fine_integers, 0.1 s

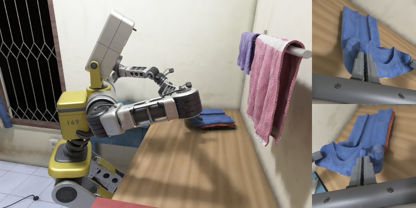R 476 45 164, 70 45 -56, 33 -90 -30, 3. L 495 214 165, 70 -43 -57, -32 -90 29, 4. Base. Camera 69 -918 563, 22 91 -36, 97 -24 1
47577,4455,16448,-24429,-2480,-11625,264,49470,21405,16529,24572,-2356,11598,388,0,0,0

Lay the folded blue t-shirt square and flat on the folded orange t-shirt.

45754,4514,14762,-24438,-2526,-11456,237,47637,21548,14815,24537,-2420,11466,238,19,10,-2
